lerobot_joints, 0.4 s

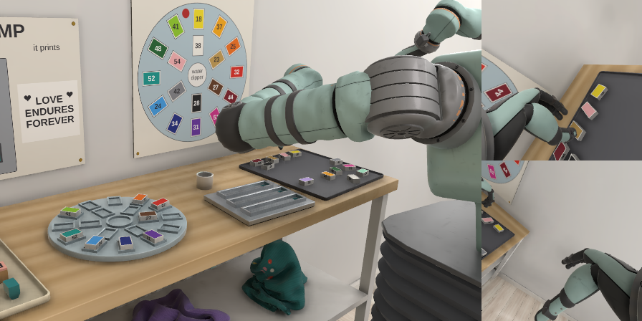R joints 84 91 -51 124 -130 91 -148, 506 -269 1009, 0 0 -100, 100 0 0, 81, tips 13 -10 103, 18 89 104, 3 90 105. L joints 75 36 -53 96 66 -101 92, 606 52 857, 4 0 -100, -100 9 -4, 25, tips 13 -20 104, 18 -58 105, 3 -58 105. Torso joints 166. Base. Camera -345 806 1199, 79 -53 -31, -55 -84 5
{"right_j1.pos": 84.3, "right_j2.pos": 90.7, "right_j3.pos": -51.4, "right_j4.pos": 124.4, "right_j5.pos": -130.5, "right_j6.pos": 90.8, "right_j7.pos": -148.0, "right_grip.pos": 100, "right_thumb_x.pos": 12.6, "right_thumb_y.pos": -10.3, "right_thumb_z.pos": 103.3, "right_index_x.pos": 17.8, "right_index_y.pos": 89.0, "right_index_z.pos": 104.3, "right_middle_x.pos": 3.4, "right_middle_y.pos": 89.6, "right_middle_z.pos": 105.3, "left_j1.pos": 74.6, "left_j2.pos": 35.9, "left_j3.pos": -52.6, "left_j4.pos": 96.3, "left_j5.pos": 66.4, "left_j6.pos": -100.5, "left_j7.pos": 92.4, "left_grip.pos": 31, "left_thumb_x.pos": 12.9, "left_thumb_y.pos": -20.3, "left_thumb_z.pos": 104.5, "left_index_x.pos": 17.5, "left_index_y.pos": -57.7, "left_index_z.pos": 105.0, "left_middle_x.pos": 3.0, "left_middle_y.pos": -58.3, "left_middle_z.pos": 105.1, "t1.pos": 165.9, "forward.pos": 0.0, "left.pos": 0.0, "turn_left.pos": 0.0}

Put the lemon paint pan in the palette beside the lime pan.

{"right_j1.pos": 84.2, "right_j2.pos": 90.7, "right_j3.pos": -51.3, "right_j4.pos": 124.4, "right_j5.pos": -130.4, "right_j6.pos": 90.7, "right_j7.pos": -147.9, "right_grip.pos": 100, "right_thumb_x.pos": 12.6, "right_thumb_y.pos": -10.3, "right_thumb_z.pos": 103.3, "right_index_x.pos": 17.8, "right_index_y.pos": 89.0, "right_index_z.pos": 104.3, "right_middle_x.pos": 3.4, "right_middle_y.pos": 89.6, "right_middle_z.pos": 105.3, "left_j1.pos": 80.2, "left_j2.pos": 23.5, "left_j3.pos": -54.7, "left_j4.pos": 83.1, "left_j5.pos": 63.7, "left_j6.pos": -103.3, "left_j7.pos": 98.4, "left_grip.pos": 31, "left_thumb_x.pos": 13.0, "left_thumb_y.pos": -20.1, "left_thumb_z.pos": 104.5, "left_index_x.pos": 17.5, "left_index_y.pos": -57.3, "left_index_z.pos": 104.9, "left_middle_x.pos": 3.0, "left_middle_y.pos": -58.7, "left_middle_z.pos": 104.8, "t1.pos": 165.9, "forward.pos": 0.1, "left.pos": 0.0, "turn_left.pos": 0.0}
